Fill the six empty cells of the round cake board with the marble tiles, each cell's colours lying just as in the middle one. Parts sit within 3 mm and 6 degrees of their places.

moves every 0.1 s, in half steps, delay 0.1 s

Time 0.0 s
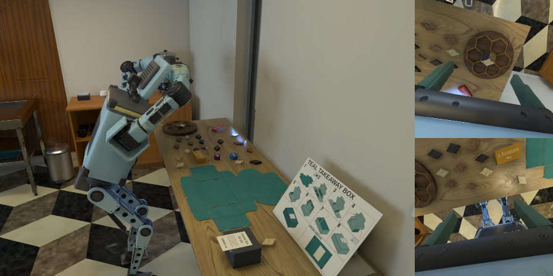C524 R458640697500600500526500404110e467603623 L438644782501600500473500596110e364607797

hold
B502498500
B508493500
B516485500
B524478499
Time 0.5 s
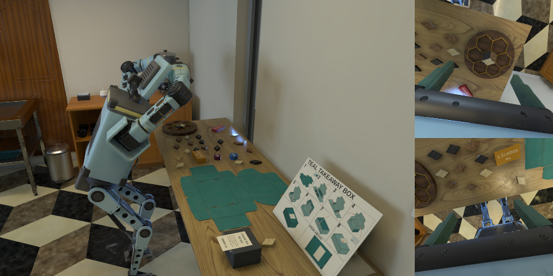C524 R461640696501600500526500404110e471603621 L441644781501600500473500596110e368607795

B531473499
B535470499
B536468500
B536468500
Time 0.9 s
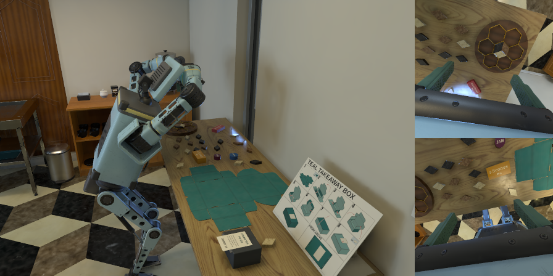C524 R480640687500600500526500403110e489603613 L460644771501600500473500596110e386607786

B534469499
B530473499
B525478499
B517485500
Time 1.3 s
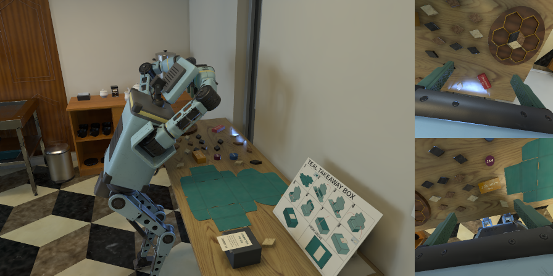C524 R497640678500600500526500403110e505603604 L477644763500600500474500596110e402607778

B509492500
hold
hold
hold
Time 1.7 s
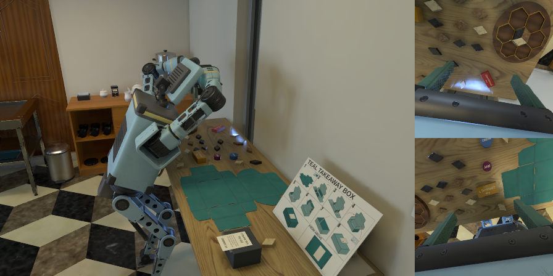C524 R498640677500600500526500403110e508603603 L479644762501600500474500596110e405607777

hold
hold
hold
hold
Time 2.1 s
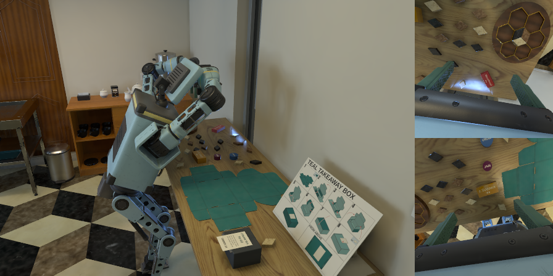C524 R499640677500600500526500403110e508603603 L479644762501600500474500596110e405607777

hold
hold
L499500502
L494502508
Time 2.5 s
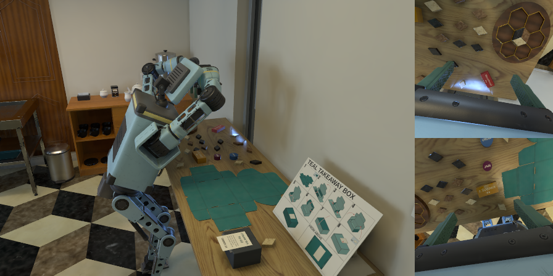C524 R499640677500600500526500403110e508603603 L479644762501600500474500596110e405607777

L489506514498498499500
L486508519e481512506
L483510522497498498500e476512505
L481512526497498498500e473518509
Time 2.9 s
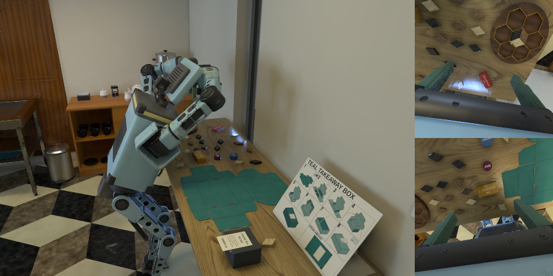C524 R499640677500600500526500403110e508603603 L476646766502600499472502596110e401610778

L477516528497498498500e472526511
L474522531497498498500e470532513
L474526531494500498500e469538514
L474528528492502497500e471542515
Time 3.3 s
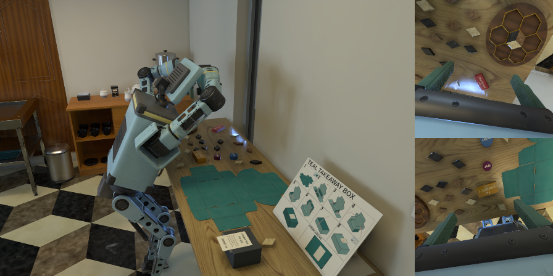C524 R499640677500600500526500403110e508603603 L471650772504600495472506596110e394617781

L476536525492504497500e472548517
L479542522492506497500e475550516
L482546517491508498500e482554517
L488548509491510498500e487560518
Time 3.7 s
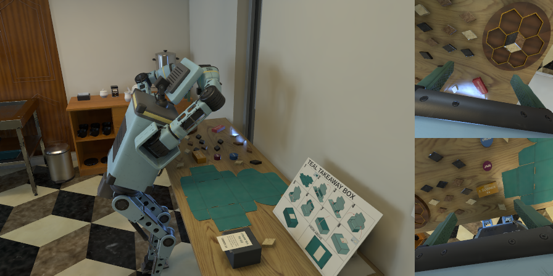C524 R498640677500600500526500403110e508603603 L466659777506599488476513596110e389629785

L496550502491512498500e497562518
L501552496490516497500e502564517
L508554489492520497500e511562516
L514550481492524497500e519558514
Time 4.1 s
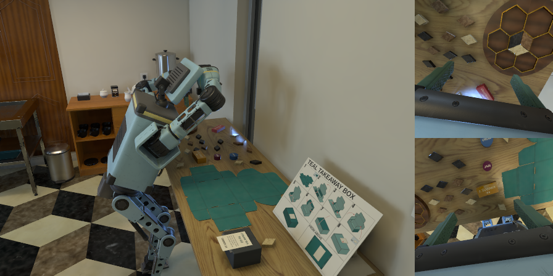C524 R498640677500600500526500403110e508603603 L466670776507598481488520597110e390643789

L522546474494526498500e529558515
L527542468497528498500
Re500500500 L531538463498530496500e544548511
L534532458499532494500e546538509
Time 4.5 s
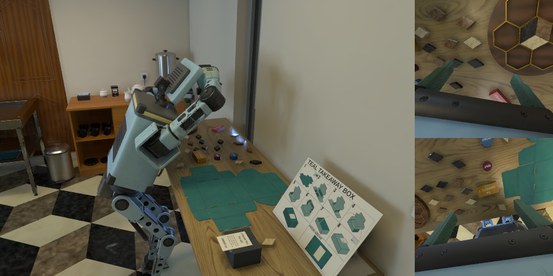C524 R499640677500600500526500403110e508603603 L471679771505597477506523597110e395652791

L538526453502534494500e555530507
L535522454504534498500e559522505
L534516455507532498500e562514501
L533512457508532496500e558506499
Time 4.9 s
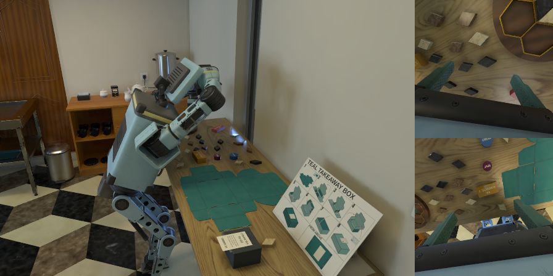C524 R499640677500600500526500403110e508603603 L480685760501598479534520592110e410660793

L530508457508532496500e554502498
L527504461511530496500e550496497
L524502465512528497500e552494494
L521500468511526498500e548488493
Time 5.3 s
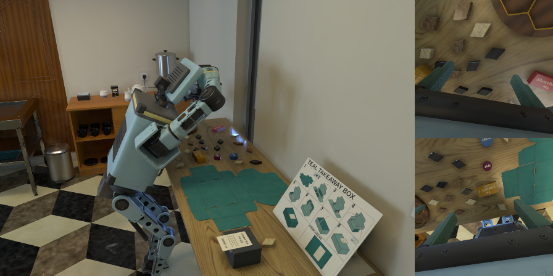C524 R499640677501600500526500403110e508603603 L486686751500599487555511583110e422659792

L519500472511524498500e539484495
L515498476512520497500e535486494
L513498480510516497500e530488493
L510498483508514499500e524490495
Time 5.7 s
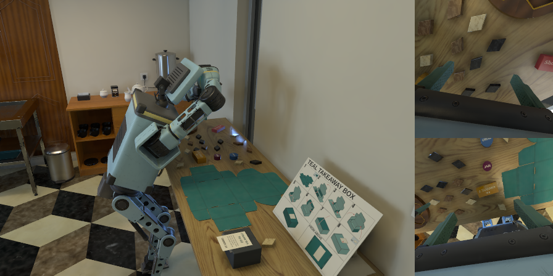C524 R499640677500600500526500403110e508603603 L489686745500600495568504573110e431656790

L508498489507512498500e520486493
L506498492506508499500
L504498495503504500500
L501500498502502501500
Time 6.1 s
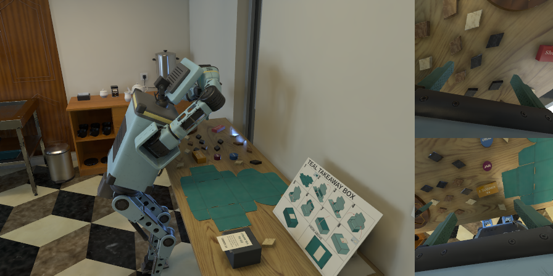C524 R499640677500600500526500403110e508603603 L491686743500600500573500569110e434655790

hold
hold
R506500482500508500460 L496502479500500500460
R512500464500516500460 L493508457500500500460
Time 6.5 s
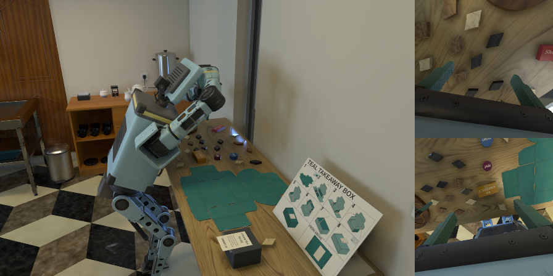C524 R499640676500600500524500403109e508603601 L490686742500600500573500568102e435655789

R515502454500526500460 L491522436500500500460
R517504455500532500460 L488536423500500500465
R515504456500536500472 L487548418e546510482
R515504456500536500500 L488554416e554512475
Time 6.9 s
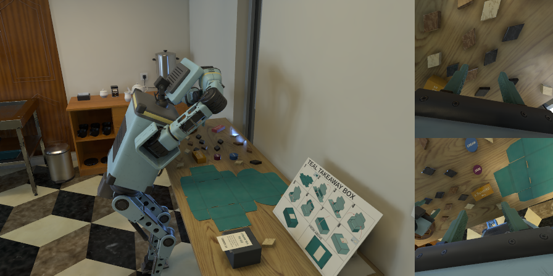C524 R502641666501600500501500400052e509603591 L488693726500600500573500568052e444657786

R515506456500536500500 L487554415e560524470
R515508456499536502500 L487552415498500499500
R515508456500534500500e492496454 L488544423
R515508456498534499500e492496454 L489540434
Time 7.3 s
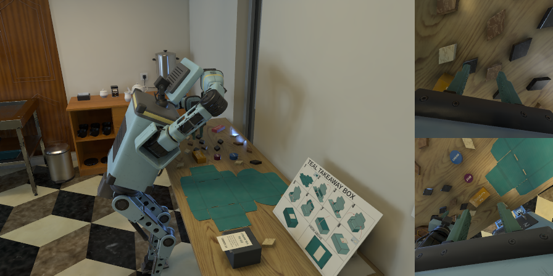C524 R506642656500600500474500403052e509602581 L486704707500600500573500568052e458662778

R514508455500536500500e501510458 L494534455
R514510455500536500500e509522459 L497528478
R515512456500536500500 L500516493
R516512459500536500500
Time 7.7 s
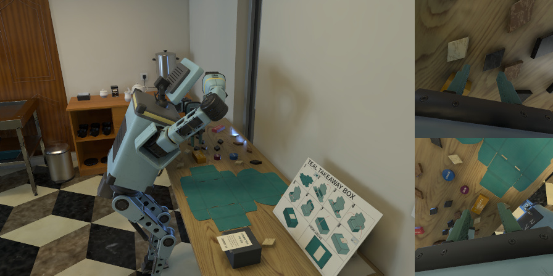C524 R509645646500600500448501414052e509605571 L485710701500600500573500568052e463666774

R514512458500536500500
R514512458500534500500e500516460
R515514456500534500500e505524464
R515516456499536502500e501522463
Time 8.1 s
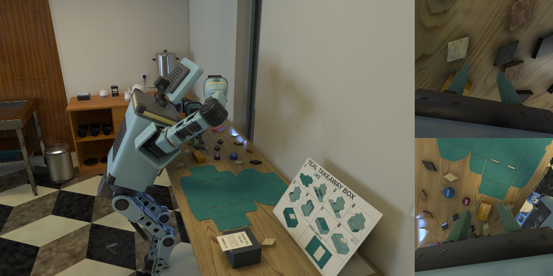C524 R512647637501600501427501431052e509609562 L485710701500600499573500568052e462666774

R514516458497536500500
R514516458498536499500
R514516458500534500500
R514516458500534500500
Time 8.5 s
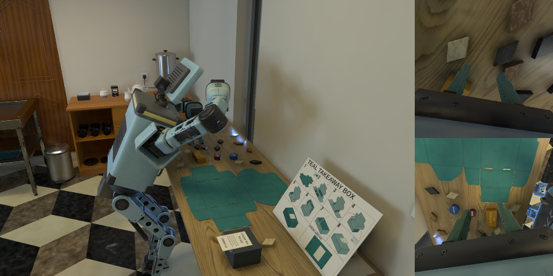C524 R516651628500600500411500454052e507612553 L485710701500600499573500568052e463666774

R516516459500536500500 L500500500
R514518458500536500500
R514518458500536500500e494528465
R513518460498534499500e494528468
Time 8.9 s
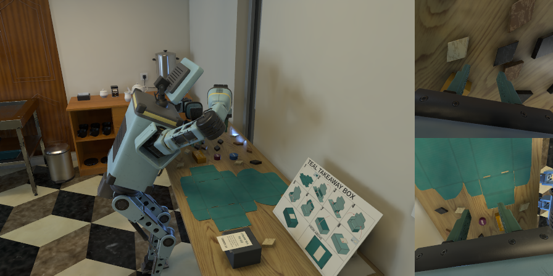C524 R519655618500600500402500480052e505617545 L485710701500600499573500568052e462666774

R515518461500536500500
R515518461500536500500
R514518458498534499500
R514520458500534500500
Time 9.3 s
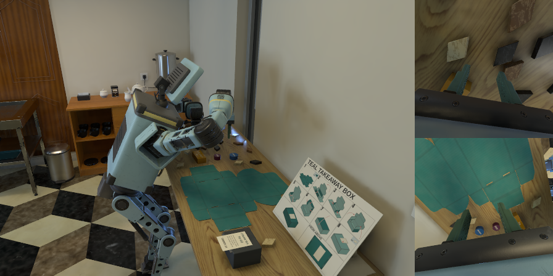C524 R522659609500600500400500507052e503622537 L485710701500600499573500568052e463666774

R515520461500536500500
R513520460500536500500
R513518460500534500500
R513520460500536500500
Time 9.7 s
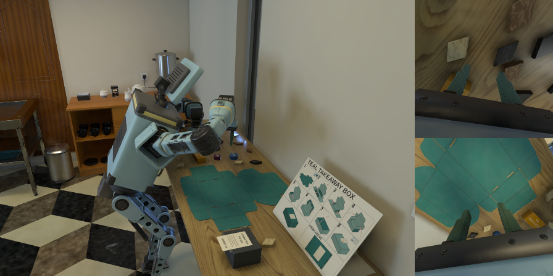C524 R525664600500600500406500534052e499627531 L485710701500600499573500568052e463666774

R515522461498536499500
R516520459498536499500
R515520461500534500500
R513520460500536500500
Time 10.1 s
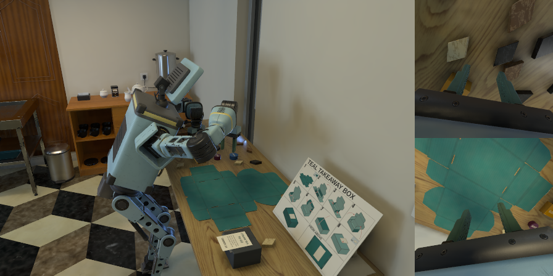C524 R528668592500600500419500558052e495633525 L485710701500600499573500568052e463666774

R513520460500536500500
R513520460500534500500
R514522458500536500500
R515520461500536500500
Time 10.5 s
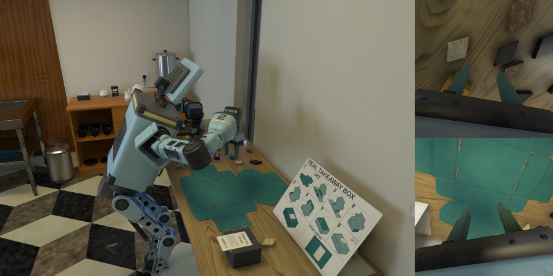C524 R531673583500600500438500578052e491638520 L485710701500600499573500568052e463666774

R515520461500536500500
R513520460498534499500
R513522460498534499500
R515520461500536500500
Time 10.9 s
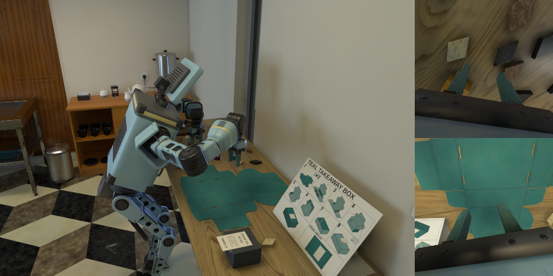C524 R534678574500600500461500592052e487643517 L485710701500600499573500568052e463666774

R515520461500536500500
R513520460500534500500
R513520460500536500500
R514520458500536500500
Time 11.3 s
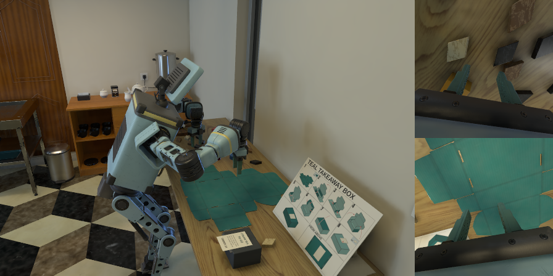C524 R537682565500600500488500599052e483647514 L485710701500600499573500568052e463666774

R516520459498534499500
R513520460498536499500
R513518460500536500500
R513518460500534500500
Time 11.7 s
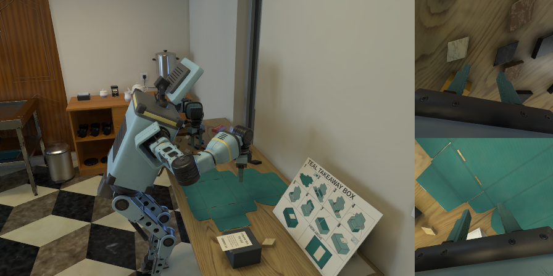C524 R541686556500600500515500599052e480650512 L485710701500600499573500568052e463666774

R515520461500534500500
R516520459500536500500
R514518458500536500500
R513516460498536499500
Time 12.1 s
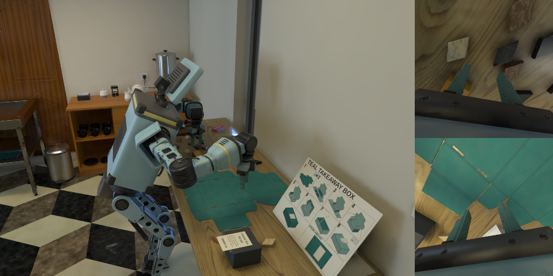C524 R544691547500600501542500591052e478652511 L485710701500600499573500568052e463666774

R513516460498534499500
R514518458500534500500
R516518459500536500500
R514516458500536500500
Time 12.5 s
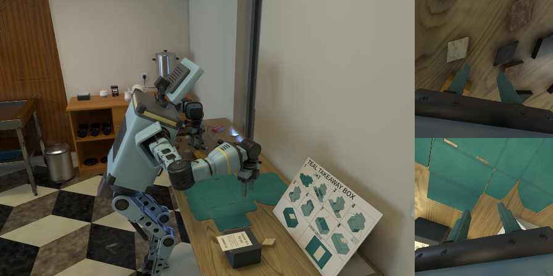C524 R547694539500600500562500579052e477653511 L485710701500600499573500568052e463666774

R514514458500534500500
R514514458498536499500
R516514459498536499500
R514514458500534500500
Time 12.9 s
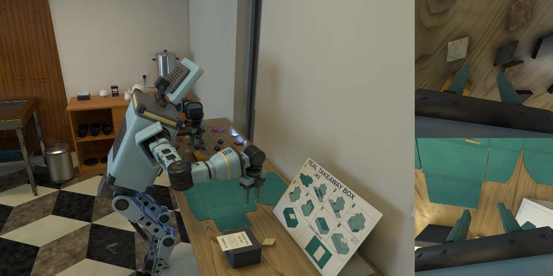C524 R550697529500600500581500559052e476654510 L485710701500600499573500568052e463666774

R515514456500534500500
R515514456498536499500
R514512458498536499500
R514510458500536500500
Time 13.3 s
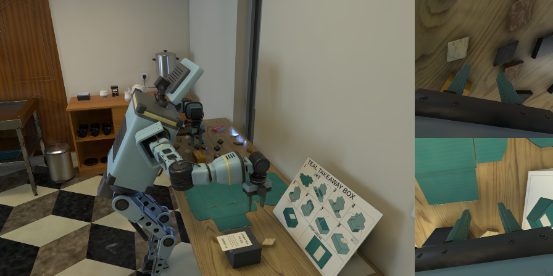C524 R553701519500600500595500531052e478654511 L485710701500600499573500568052e463666774

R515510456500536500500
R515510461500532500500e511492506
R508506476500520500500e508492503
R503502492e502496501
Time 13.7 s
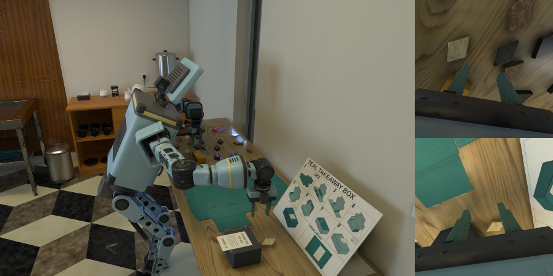C524 R556703511500600501600500509052e480652512 L485710701500600500573500568052e462665774

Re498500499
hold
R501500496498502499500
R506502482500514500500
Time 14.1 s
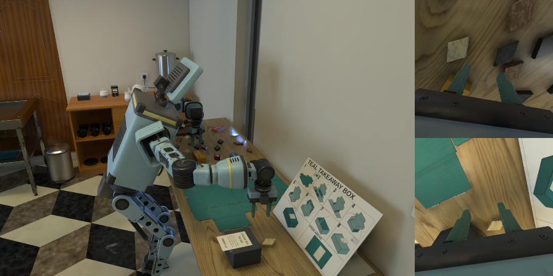C524 R556703510500600500600500508052e480652512 L485710701500600499573500568052e462666774

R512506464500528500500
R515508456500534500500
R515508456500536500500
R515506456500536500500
